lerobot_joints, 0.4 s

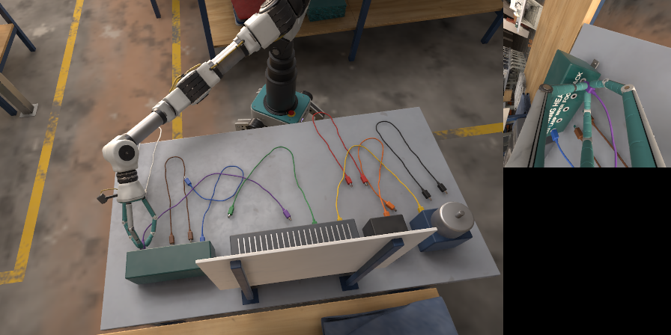R joints -42 51 106 40 -104 61 -50, 20 -1062 59, 46 -63 -62, -36 50 -78, 8, tips 0 -6 198, 10 6 199, -12 7 199. Torso joints 220. Base. Camera 506 -1121 1039, -27 40 -87, 88 47 -6
{"j1.pos": -42.1, "j2.pos": 51.2, "j3.pos": 106.4, "j4.pos": 39.9, "j5.pos": -103.7, "j6.pos": 60.8, "j7.pos": -49.9, "grip.pos": 5, "thumb_x.pos": 0.0, "thumb_y.pos": -5.5, "thumb_z.pos": 197.8, "index_x.pos": 9.9, "index_y.pos": 6.4, "index_z.pos": 199.5, "middle_x.pos": -11.7, "middle_y.pos": 7.4, "middle_z.pos": 199.1, "t1.pos": 220.5, "forward.pos": 0.0, "left.pos": 0.0, "turn_left.pos": 0.0}

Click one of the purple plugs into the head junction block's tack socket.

{"j1.pos": -42.1, "j2.pos": 52.9, "j3.pos": 106.3, "j4.pos": 37.4, "j5.pos": -103.7, "j6.pos": 60.1, "j7.pos": -50.8, "grip.pos": 18, "thumb_x.pos": 0.0, "thumb_y.pos": 5.6, "thumb_z.pos": 193.3, "index_x.pos": -33.1, "index_y.pos": -8.9, "index_z.pos": 176.5, "middle_x.pos": 31.3, "middle_y.pos": -8.5, "middle_z.pos": 176.1, "t1.pos": 220.4, "forward.pos": 0.1, "left.pos": 0.0, "turn_left.pos": 0.0}
